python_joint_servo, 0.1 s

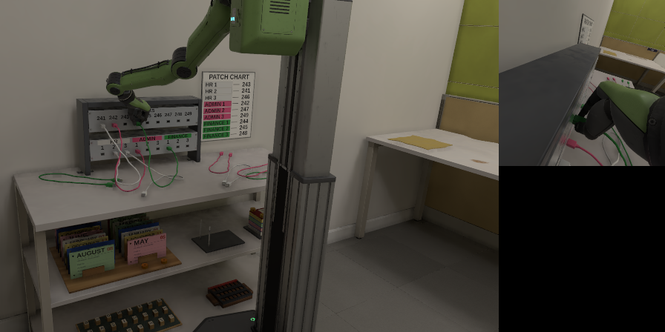R joints 19 41 46 -94 148, 318 -644 964, 5 -36 -93, -97 -25 5, 2, tips 14 35 123, 16 59 126, 7 45 63, -10 43 56. Torso joints 920. Base. Camera 511 1156 1352, -35 -89 -30, -94 34 7
arm.servo_j([0.331, 0.717, 0.799, -1.642, 2.578])
arm.gripper.move(0.002)
arm.move_thumb(0.014, 0.035, 0.123)
arm.move_index(0.016, 0.059, 0.126)
arm.move_middle(0.007, 0.045, 0.063)
arm.move_ring(-0.010, 0.043, 0.056)
torso.move(0.920)
base.move(0.000, 0.000, 0.000)

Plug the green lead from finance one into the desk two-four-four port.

arm.servo_j([0.355, 0.723, 0.769, -1.615, 2.559])
arm.gripper.move(0.000)
arm.move_thumb(0.020, 0.067, 0.108)
arm.move_index(0.023, 0.023, 0.107)
